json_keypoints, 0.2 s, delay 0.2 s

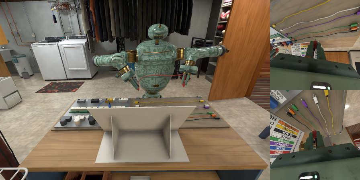R 531 -236 189, 21 54 -82, -93 37 0, 12. L 526 94 190, 43 -38 -82, 66 75 0, 12. Base. Camera 1296 -320 537, -90 8 -43, 11 99 -3
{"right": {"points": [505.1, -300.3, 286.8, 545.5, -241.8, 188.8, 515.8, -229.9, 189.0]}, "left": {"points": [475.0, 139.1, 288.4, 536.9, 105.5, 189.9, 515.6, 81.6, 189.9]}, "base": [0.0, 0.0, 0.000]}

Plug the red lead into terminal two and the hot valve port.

{"right": {"points": [505.4, -299.0, 285.9, 540.2, -238.3, 187.9, 521.6, -230.8, 188.0]}, "left": {"points": [475.0, 138.9, 288.3, 532.9, 100.9, 189.8, 519.6, 86.0, 189.8]}, "base": [-0.1, 0.2, 0.000]}
